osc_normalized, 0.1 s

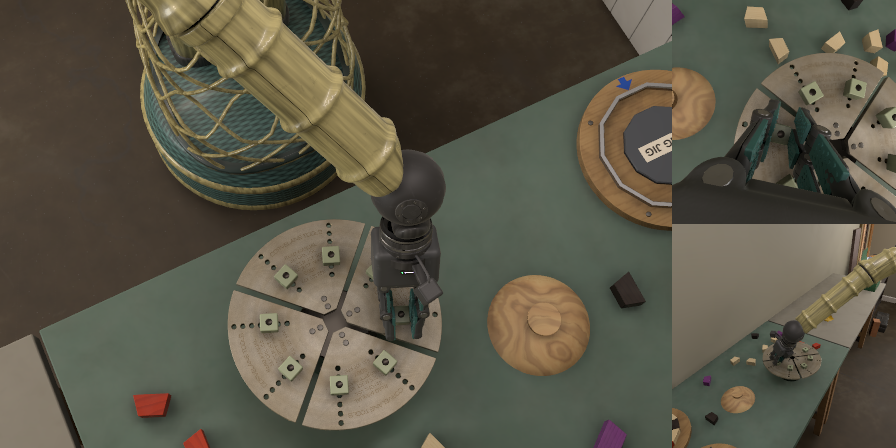R 830 -60 135, 43 -17 -89, -37 -93 0, 22. Camera 1025 -251 1290, -29 14 -95, 42 91 0

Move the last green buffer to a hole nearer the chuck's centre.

[0.000, -0.001, 0.003, 0.000, 0.000, 0.000, 0.00]
